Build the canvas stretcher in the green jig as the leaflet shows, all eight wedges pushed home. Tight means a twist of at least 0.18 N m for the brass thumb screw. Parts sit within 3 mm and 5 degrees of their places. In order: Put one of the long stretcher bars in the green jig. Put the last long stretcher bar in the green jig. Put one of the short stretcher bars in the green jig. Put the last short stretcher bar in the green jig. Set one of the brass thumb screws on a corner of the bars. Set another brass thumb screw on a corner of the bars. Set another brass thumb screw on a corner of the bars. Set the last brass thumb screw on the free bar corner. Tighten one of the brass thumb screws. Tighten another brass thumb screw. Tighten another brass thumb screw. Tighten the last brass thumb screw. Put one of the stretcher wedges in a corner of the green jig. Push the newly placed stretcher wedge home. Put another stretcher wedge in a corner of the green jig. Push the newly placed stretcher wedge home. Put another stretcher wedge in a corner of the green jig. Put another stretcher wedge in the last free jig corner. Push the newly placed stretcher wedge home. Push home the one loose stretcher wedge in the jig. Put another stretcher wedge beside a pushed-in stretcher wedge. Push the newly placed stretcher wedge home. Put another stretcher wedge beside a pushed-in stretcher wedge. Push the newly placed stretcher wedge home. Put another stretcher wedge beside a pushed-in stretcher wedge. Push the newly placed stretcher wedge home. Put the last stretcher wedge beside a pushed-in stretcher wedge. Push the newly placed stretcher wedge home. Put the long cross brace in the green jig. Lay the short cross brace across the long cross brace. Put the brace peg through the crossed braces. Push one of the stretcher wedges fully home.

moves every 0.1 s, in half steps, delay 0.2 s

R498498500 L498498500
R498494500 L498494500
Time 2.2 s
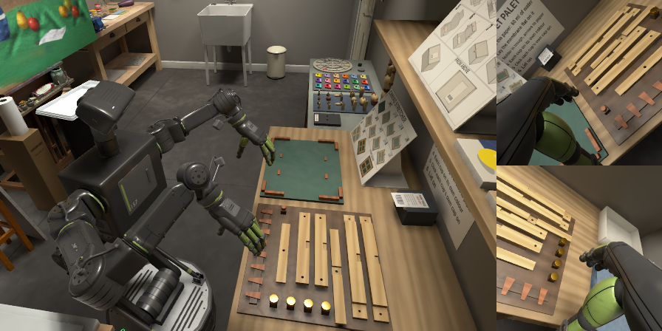C538 R488667391499600500594500465096t515488623i521606624m504606625r487607622l472604602e417645345 L498666479501600500406500535096t515512623i521394624m504394625r487393622l472396602e469649556

R496484499e500486500 L498484500e500486500
R496470499e500472500 L496470499e500470500
R498458500e500460500 L496456499e500460498
R498450500e502456502 L496448499e503456496
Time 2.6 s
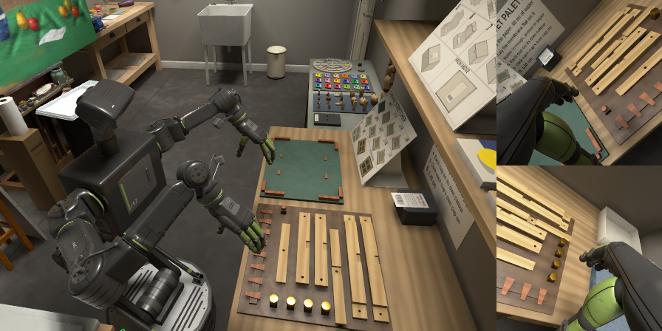C538 R488663391499600500594500465096t515488623i521606624m504606625r487607622l472604602e417642345 L498662479501600500406500535096t515512623i521394624m504394625r487393622l472396602e469646556

R498446500e502454502 L498446500e503454496
R498452500e500456500 L498452500e500456498
R496458499e500460500 L498458500e500460500
R496458499e500460500 L496458499e500460500
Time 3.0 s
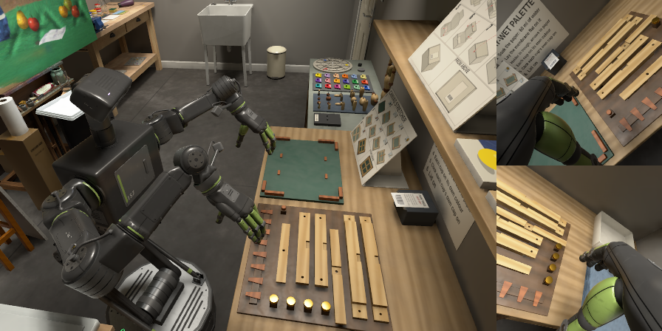C538 R488653391499600500594500465096t515488623i521606624m504606625r487607622l472604602e418632346 L498651479501600500406500535096t515512623i521394624m504394625r487393622l472396602e469636556

R498458500e500460500 L496458499e500460500
R498460500e500462500 L498460500e500460498
R496460499e500462500 L498460500e500462498
R496462499e500464500 L498462500e500464500
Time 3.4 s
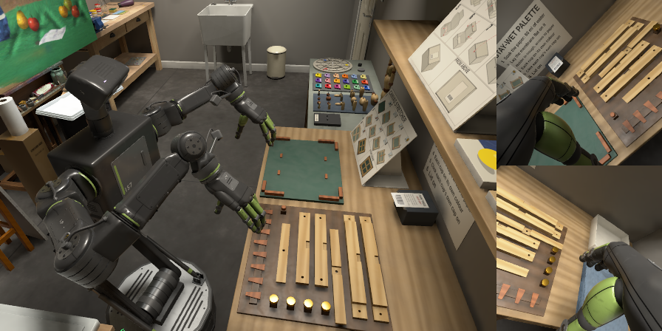C538 R488644391499600500594501465096t515488623i521606624m504606625r487607622l472604602e417623346 L498643479500600500406500535096t515512623i521394624m504394625r487393622l472396602e469628556

R498462498e500466500 L496462499e502464498
R498462500e500464500 L496460499e502462498
R496464499e500464498 L496462499e500462500
R496472499e500468498 L498472500e499466504
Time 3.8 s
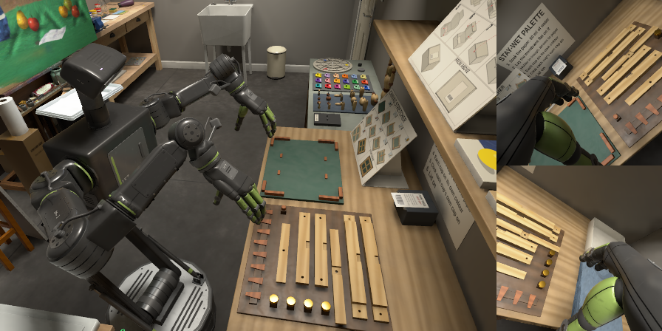C538 R488636391499600500594500465096t515488623i521606624m504606625r487607622l472604602e417615346 L498635479500600500406500535096t515512623i521394624m504394625r487393622l472396602e469620556

hold
R498496500
L496498499
hold
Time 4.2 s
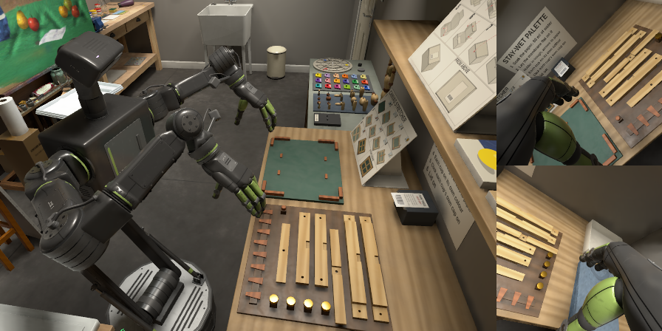C538 R488633390499600500594501465096t515488623i521606624m504606625r487607622l472604602e417611345 L498632479500600501406500535096t515512623i521394624m504394625r487393622l472396602e469615556

hold
hold
R496498501
R495500503502500500500
R494504509506498501500
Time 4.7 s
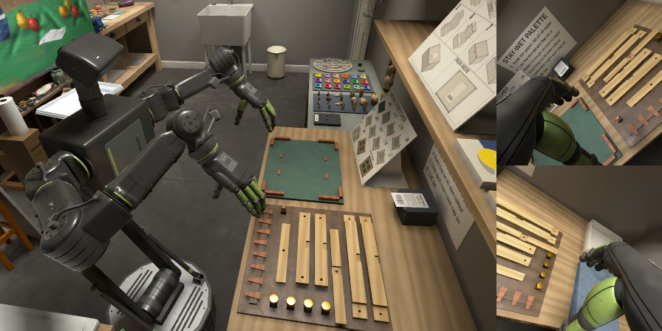C538 R488633391499600500594500465096t515488623i521606624m504606625r487607622l472604602e417611345 L498631479500600500406500535096t515512623i521394624m504394625r487393622l472396602e469615556

R493508515509496504500e496500497
R492510519513496505500e494496497
R489510524517496507500e496498497
R486514530521496508500e496500497
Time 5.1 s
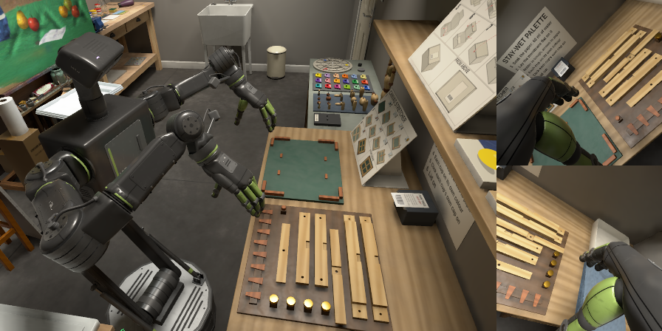C538 R487635394497600506594505468096t515488623i521606624m504606625r487607622l472604602e417611345 L498631479500600500406500535096t515512623i521394624m504394625r487393622l472396602e469615556

R483516535527496509500e495502495
R480514541530494512500e493500495
R477514544534496515500e493500495
R476510548538498515500e493502495
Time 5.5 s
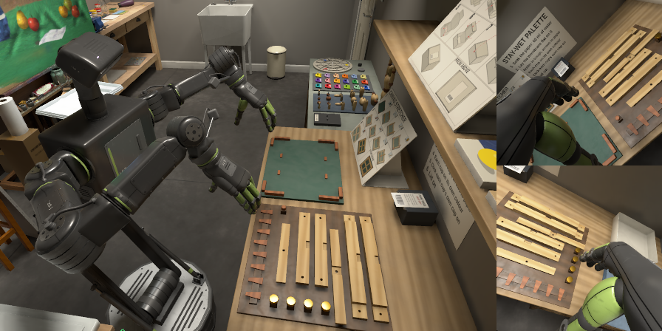C538 R484638403489596524595518473096t515488623i521606624m504606625r487607622l472604602e415611344 L498631479500600500406500535096t515512623i521394624m504394625r487393622l472396602e469615556

R474506552542500516500e493502495
R471500555545502519500e489502492
R469492555549506522500e489502492
R471484555552508524500e489502492
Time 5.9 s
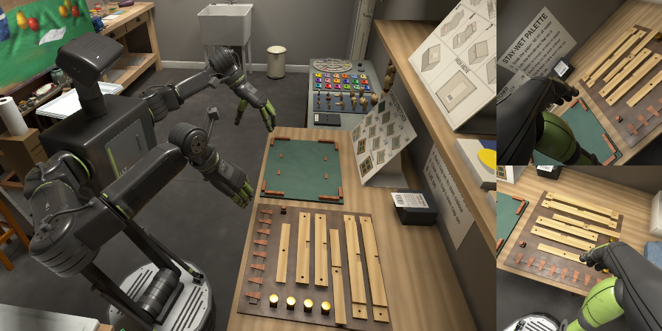C538 R478640415477582552591537482096t515488623i521606624m504606625r487607622l472604602e413611342 L498631479500600500406500535096t515512623i521394624m504394625r487393622l472396602e469615556

R475476554555512529500e489504492
R480466549557516531500e487502491
R486456542561520534500e485502491
R495448534562524536500e484504489
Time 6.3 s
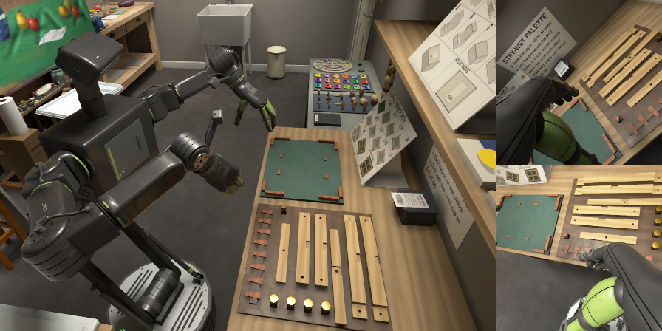C538 R473634428469549582579561494096t515488623i521606624m504606625r487607622l472604602e411612341 L498631479500600500406500535096t515512623i521394624m504394625r487393622l472396602e469615556

R508444524564530539500e484504489
R518440512565534543500e487504491
R529440499566536547500e487506491
R541446490565536551500e489508492
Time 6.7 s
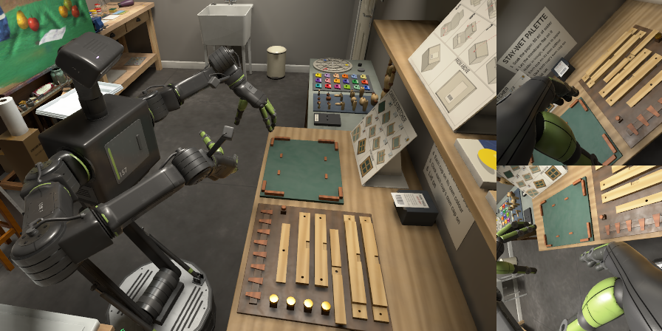C538 R475620435483497598559580513096t515488623i521606624m504606625r487607622l472604602e407612338 L498631479501600500406500535096t515512623i521394624m504394625r487393622l472396602e469615556

R550456481565536555500e497512495
R558466475565536562500e501518496
R561482469567536566500e504518499
R564500465564534569500e506520499
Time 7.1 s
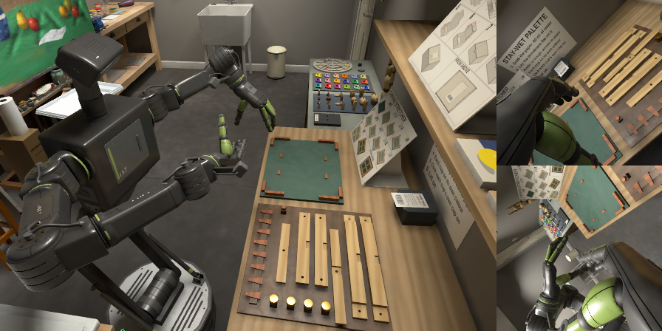C538 R488609431521451585530586542096t515488623i521606624m504606625r487607622l472604602e406614337 L498631479501600500406500535096t515512623i521394624m504394625r487393622l472396602e469615556

R565518460564534571500e506520499
R561536457561534575500
R557560456559532577500
R549576459556530578500
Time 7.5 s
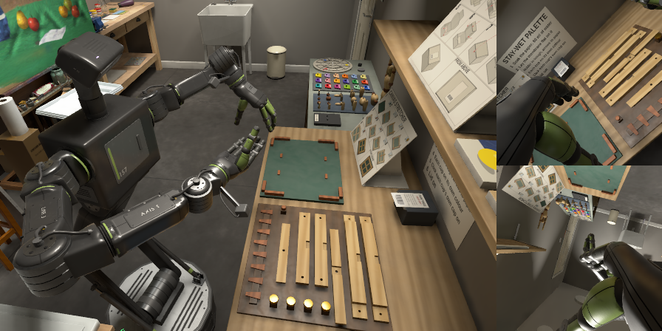C538 R505612421570445546503567574096t515488623i521606624m504606625r487607622l472604602e408618337 L498631479501600500406500535096t515512623i521394624m504394625r487393622l472396602e469615556

R536592460552530579500
R523602466548530581500
R509612473544528580500e507514503
R494618478538528579500e507520503
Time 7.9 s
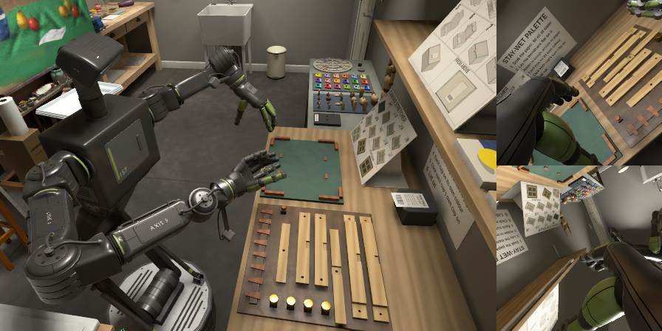C538 R515634411598486511494531595096t515488623i521606624m504606625r487607622l472604602e409624337 L498631479500600500406500535096t515512623i521394624m504394625r487393622l472396602e469615556

R475626481529526581500e504522501 Le500500498
R454622485517522579500e500520500
R437610490506516573500e498516498
R426598494499508567500e500518500
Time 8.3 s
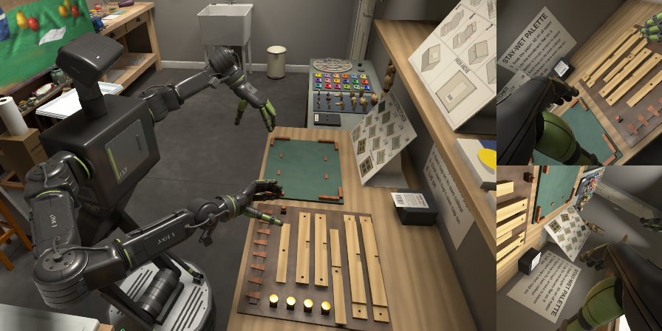C538 R510663406590543495502508600096t515488623i521606624m504606625r487607622l472604602e410628337 L498631479500600500406500535096t515512623i521394624m504394625r487393622l472396602e469615556

R419582497496502562500e500516500
R412566501497496556500e498514500
R409554505498490553500e498514500
R409542507496488550500e498518500
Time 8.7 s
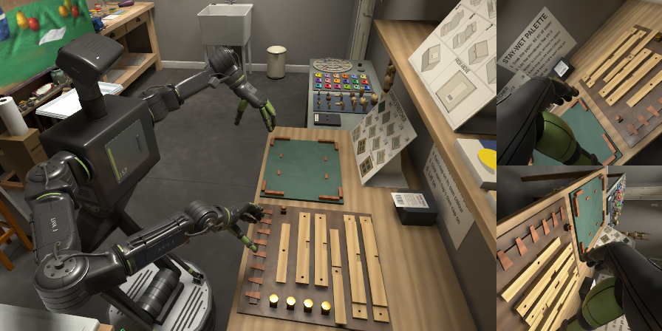C538 R492683405561579491500511599096t515488623i521606624m504606625r487607622l472604602e409632337 L498631479500600500406500535096t515512623i521394624m504394625r487393622l472396602e469615556

R413530506497486546500
R417520506500484541500
R422514505501484537500
R428508504502486533500
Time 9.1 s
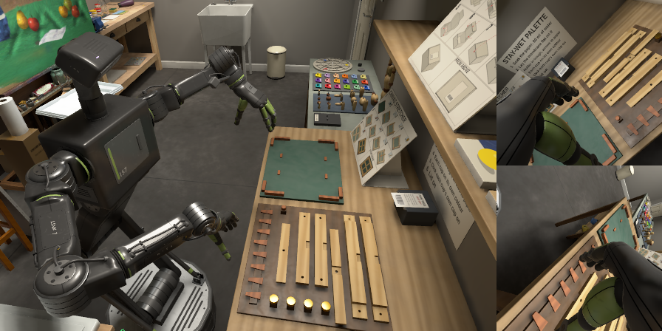C538 R472691407531595495486510599096t515488623i521606624m504606625r487607622l472604602e408635337 L498631479500600500406500535096t515512623i521394624m504394625r487393622l472396602e469615556

R438502502503486529500
R447498502501486525500
R455496501502488521500
R463496501501492516500
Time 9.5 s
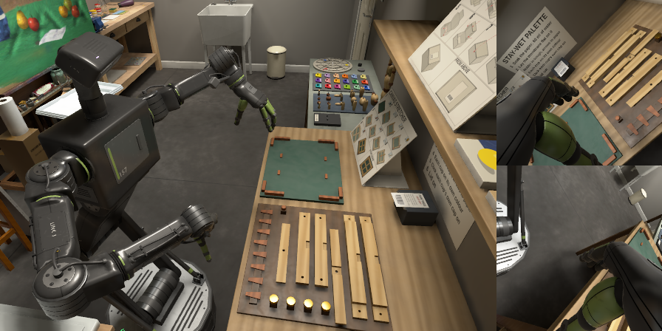C538 R457692407510599499474504596096t515488623i521606624m504606625r487607622l472604602e407636336 L498631479500600500406500535096t515512623i521394624m504394625r487393622l472396602e469615556

R473496501502494513500e502512502
R482496501500496508500
R490496500501498504500
hold
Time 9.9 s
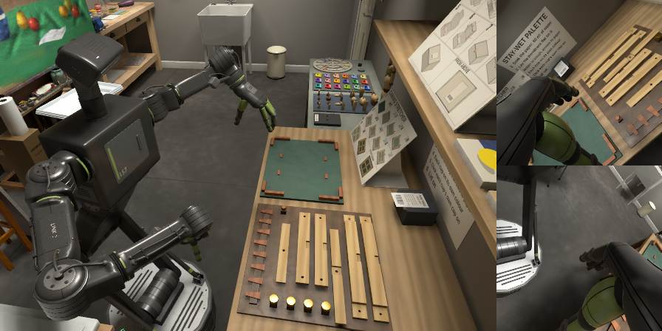C538 R451692408500600500468500595096t515488623i521606624m504606625r487607622l472604602e407637336 L498631479500600500406500535096t515512623i521394624m504394625r487393622l472396602e469615556

hold
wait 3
R496498499
hold
hold
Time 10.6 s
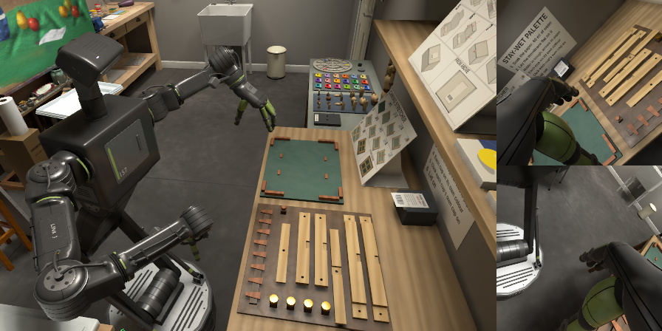C538 R451691408500600500468500595096t515488623i521606624m504606625r487607622l472604602e407637336 L498631479500600500406500535096t515512623i521394624m504394625r487393622l472396602e469615556

hold
B502500498
B510501492
B522501482
B534501473
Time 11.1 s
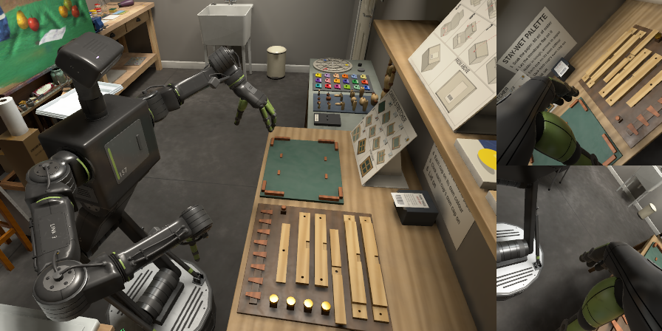C538 R451691407500600500469500595096t515488623i521606624m504606625r487607622l472604602e407637336 L499631478501600500406501535096t515512623i521394624m504394625r487393622l472396602e471615555

B543501466
B548502462
B549501461
B546501463
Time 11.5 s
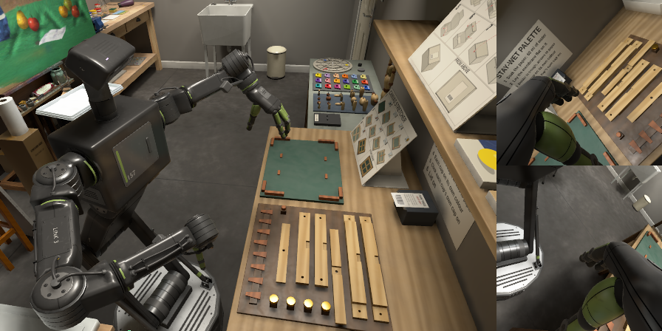C538 R461691396500600500477500597096t515488623i521606624m504606625r487607622l472604602e411638328 L515631463501600500410500543096t515512623i521394624m504394625r487393622l472396602e496615540

B540501467
B532501473
B521501482
B509500493
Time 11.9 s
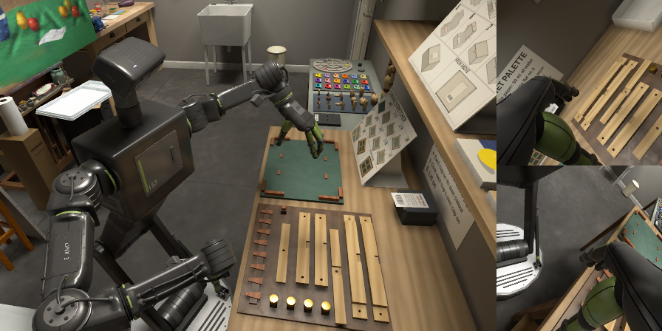C538 R472692381500600501487499599096t515488623i521606624m504606625r487607622l472604602e414637319 L533632441500600500415500553096t515512623i521394624m504394625r487393622l472396602e520615522

hold
hold
hold
hold
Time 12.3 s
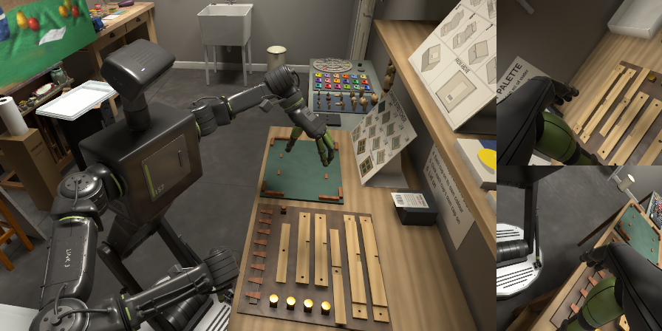C538 R473691378500600500490500599096t515488623i521606624m504606625r487607622l472604602e414637318 L535631437501600500416500554096t515512623i521394624m504394625r487393622l472396602e523615520

hold
R502500498
hold
hold
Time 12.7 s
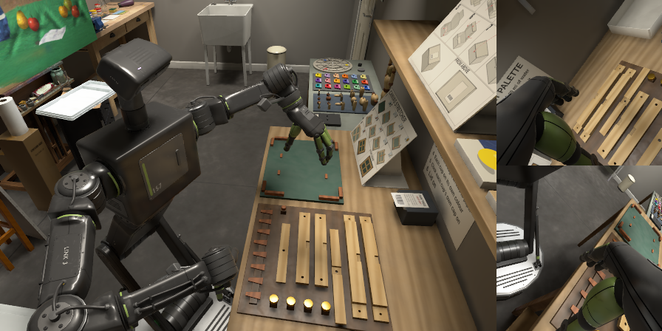C538 R473692378500600500489500599096t515488623i521606624m504606625r487607622l472604602e415637318 L536631437500600500416500554096t515512623i521394624m504394625r487393622l472396602e523615519

hold
hold
Lr500501500
Li501500500m501500500r500518501l500505503
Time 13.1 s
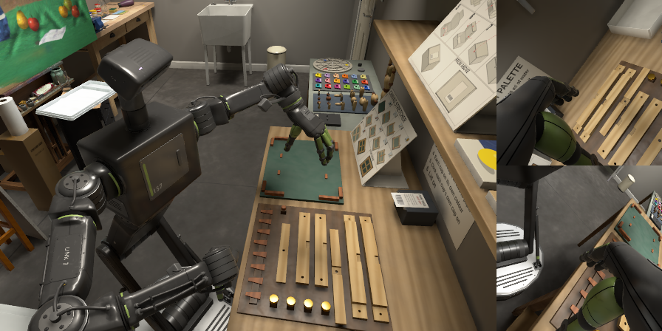C538 R473691378500600500489500599096t515488623i521606624m504606625r487607622l472604602e415637318 L535631437501600500416500554096t515512623i521394624m504394625r487393622l472396602e523615519

Li502500500r500547490l503533506
Li502500500m502500500r502562461l507560489
Lr503544450l507557460
Lr502518458l502529455
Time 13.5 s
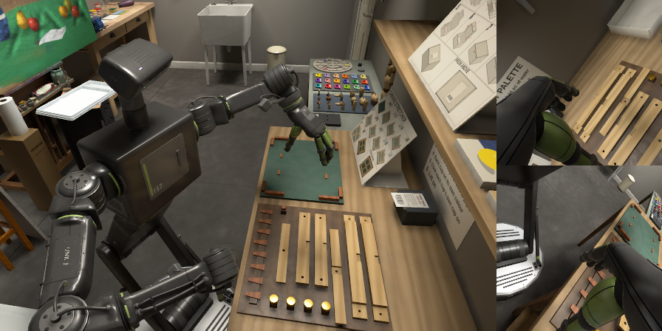C538 R473691378500600500489500599096t515488623i521606624m504606625r487607622l472604602e415637318 L535631437501600500416500554096t515512623i522395624m505394625r487429618l474417609e523615519

Ll501505470
Ll501499489
L500500500t500496501i501506501m500505500r500500497l501500496
L507512495500498500500t500488501i501515501m500512500
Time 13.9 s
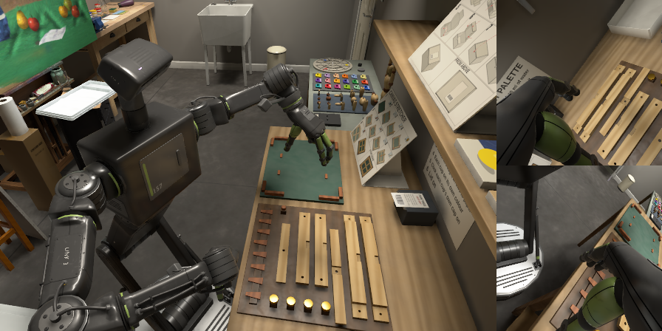C538 R473691378500600500489500599096t515488623i521606624m504606625r487607622l472604602e415637318 L535631437501600500416500554096t515512623i523394624m506394625r490460568l478461563e523615519

L518526491500496500500i500514501m500512500
L531542488500494500500t500487500i500511500m500512500
L542554484500494500500t500488500i500511500m500512500
L553568478500492500500t500487500i500511500m500512500
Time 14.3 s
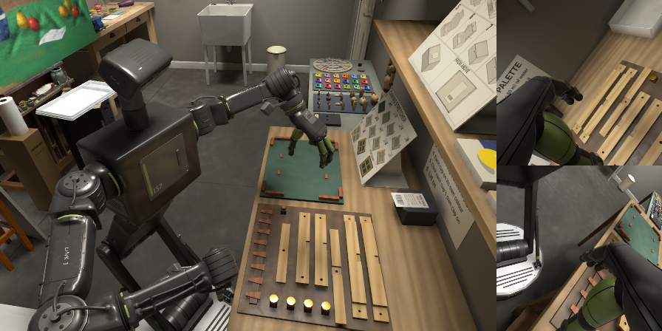C538 R473691378500600500489500599096t515488623i521606624m504606625r487607622l472604602e415637318 L538635436500600500415500553079t515501624i524409626m506406625r490460566l479461560e524617519

L562580475500488498500t500498500i500499500m500503500
L568588473498484498500t500488499i499504499m500504499r500500499l500500499
L571592471498484498500t500498500i500503500m500504500r500499500e514534472
L573594471500484498500t500496500e513532466
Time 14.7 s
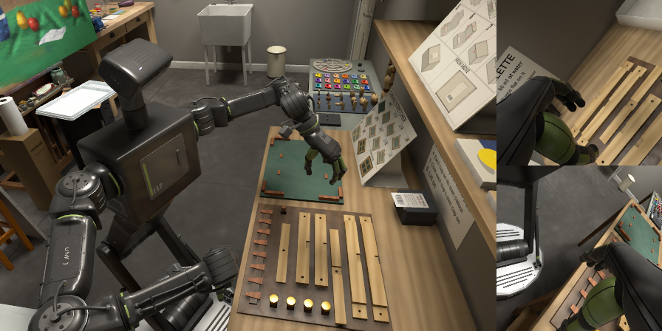C538 R473691378500600500490500599096t515488623i521606624m504606625r487607622l472604602e415637318 L551651431500600501411500546059t515490624i524417626m506416625r490460566l479461560e526625515

L573594471500484498500t500492500i500504500m500504500e514530460
L573596471498482498500t501476495i499511498m500510497r500500497l500499498
L573592469498482498500t500501500i500500499m500501500r500501500l500500501
L573592469498482498500i500497500l500500501
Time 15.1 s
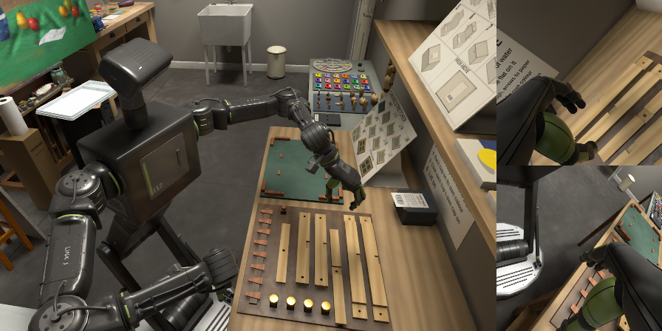C538 R473692378500600500489500599096t515488623i521606624m504606625r487607622l472604602e415638318 L568673424500600501406500535044t515481624i523423625m506422625r490459566l479461559e529632506

L573594471498484498500r500500502
L568590473498486498500
L564584474498486498500e499536431
L549574479500488498500e496530434
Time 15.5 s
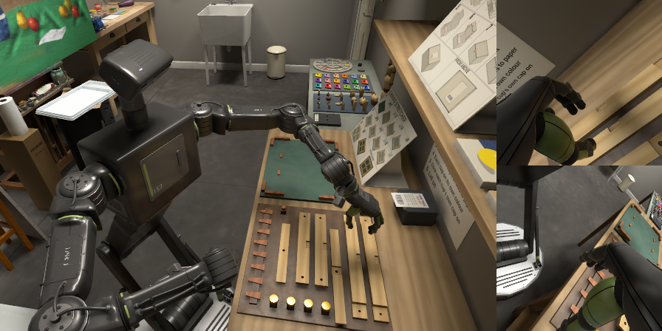C538 R473691378500600500489500599096t515488623i521606624m504606625r487607622l472604602e415638318 L584694418500600501403500523046t515484624i523422625m506422625r490460566l478461560e531641493

L531566486500492498500e494530446
L516554493498496498500
L507540497498496498500
L502520500
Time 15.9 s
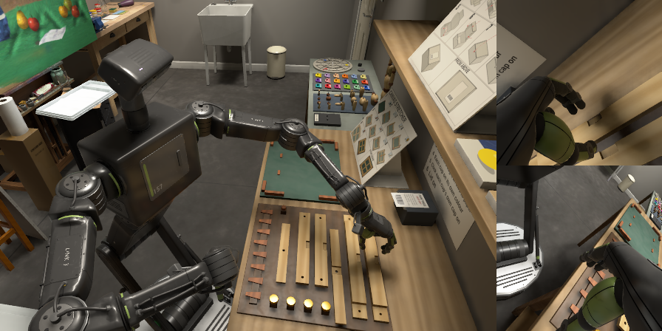C538 R473691378500600500489500599096t515488623i521606624m504606625r487607622l472604602e415637318 L593710414500600501401500516047t515485624i523422625m506422625r490460566l478461560e530647482

L500506500
hold
hold
hold
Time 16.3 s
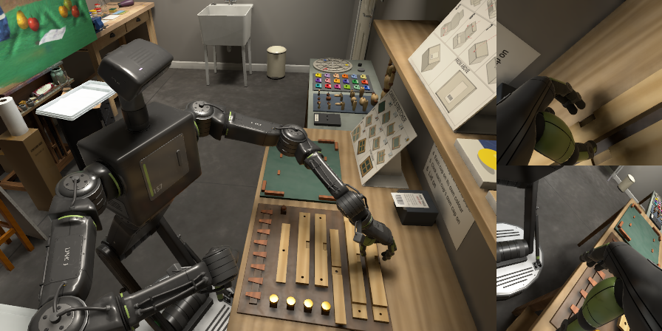C538 R473691378500600500489500599096t515488623i521606624m504606625r487607622l472604602e415637318 L594715414500600501401500515047t515485624i523422625m506422625r490460566l478461560e529649481

hold
L496494501
hold
L498494502
L498496502
